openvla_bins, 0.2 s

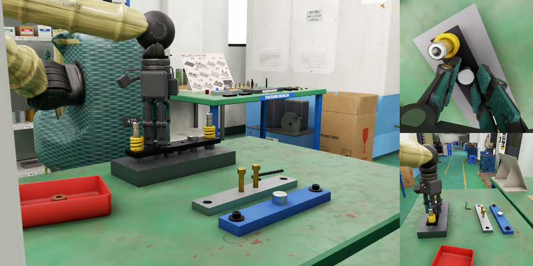R -97 6 925, 0 98 19, 8 -19 98, 28. Base. Camera 1125, 0 -98 -19

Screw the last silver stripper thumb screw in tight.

128 128 127 128 50 112 65 128 128 128
